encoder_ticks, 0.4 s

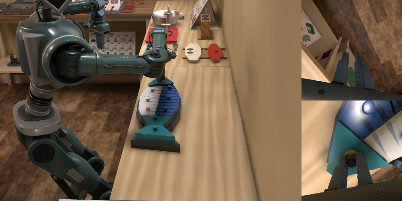R joints 77 5 -80 73 -105 95 123, 497 25 85, 0 0 -100, -84 -54 0, 16. L joints 77 84 -65 134 -83 100 -109, 306 323 181, 0 1 -100, -36 93 1, 12. Torso joints 363. Base. Camera -176 -1565 847, 32 83 -45, 92 -38 -4
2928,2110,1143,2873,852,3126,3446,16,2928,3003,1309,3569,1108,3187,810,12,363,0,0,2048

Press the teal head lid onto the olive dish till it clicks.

2917,2109,1136,2869,844,3114,3443,0,2928,3003,1309,3569,1108,3187,810,12,363,0,0,2048
